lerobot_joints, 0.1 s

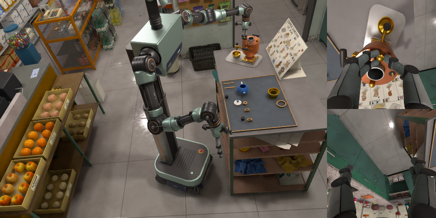R joints 14 28 110 29 -104 -81, 520 -348 1143, 29 0 -96, 0 100 0, 126, tips 0 -75 146, 12 74 147, -12 74 147. L joints 23 61 39 54 -83 -130, 373 748 1072, 0 0 -100, -5 100 0, 8, tips 0 13 145, 12 -13 146, -12 -12 146. Torso joints 945. Base. Camera 768 -1124 2268, -42 57 -70, 89 42 -19
{"right_j1.pos": 14.0, "right_j2.pos": 27.6, "right_j3.pos": 109.8, "right_j4.pos": 28.6, "right_j5.pos": -104.4, "right_j6.pos": -80.6, "right_grip.pos": 100, "right_thumb_x.pos": 0.0, "right_thumb_y.pos": -74.9, "right_thumb_z.pos": 145.6, "right_index_x.pos": 11.5, "right_index_y.pos": 73.7, "right_index_z.pos": 146.7, "right_middle_x.pos": -11.5, "right_middle_y.pos": 73.7, "right_middle_z.pos": 146.7, "left_j1.pos": 22.5, "left_j2.pos": 60.6, "left_j3.pos": 39.1, "left_j4.pos": 54.1, "left_j5.pos": -83.4, "left_j6.pos": -130.1, "left_grip.pos": 6, "left_thumb_x.pos": 0.0, "left_thumb_y.pos": 12.8, "left_thumb_z.pos": 145.0, "left_index_x.pos": 11.5, "left_index_y.pos": -12.7, "left_index_z.pos": 146.3, "left_middle_x.pos": -11.5, "left_middle_y.pos": -12.0, "left_middle_z.pos": 145.9, "t1.pos": 945.0, "forward.pos": 0.0, "left.pos": 0.0, "turn_left.pos": 0.0}

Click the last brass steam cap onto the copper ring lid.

{"right_j1.pos": 14.0, "right_j2.pos": 27.5, "right_j3.pos": 109.8, "right_j4.pos": 28.5, "right_j5.pos": -104.4, "right_j6.pos": -80.7, "right_grip.pos": 100, "right_thumb_x.pos": 0.0, "right_thumb_y.pos": -74.9, "right_thumb_z.pos": 145.6, "right_index_x.pos": 11.5, "right_index_y.pos": 73.6, "right_index_z.pos": 146.8, "right_middle_x.pos": -11.5, "right_middle_y.pos": 73.6, "right_middle_z.pos": 146.8, "left_j1.pos": 22.5, "left_j2.pos": 60.6, "left_j3.pos": 39.1, "left_j4.pos": 54.1, "left_j5.pos": -83.4, "left_j6.pos": -130.0, "left_grip.pos": 0, "left_thumb_x.pos": 0.0, "left_thumb_y.pos": 6.8, "left_thumb_z.pos": 143.0, "left_index_x.pos": 11.5, "left_index_y.pos": -7.7, "left_index_z.pos": 145.3, "left_middle_x.pos": -11.5, "left_middle_y.pos": -8.0, "left_middle_z.pos": 144.9, "t1.pos": 945.0, "forward.pos": 0.2, "left.pos": 0.0, "turn_left.pos": 0.0}
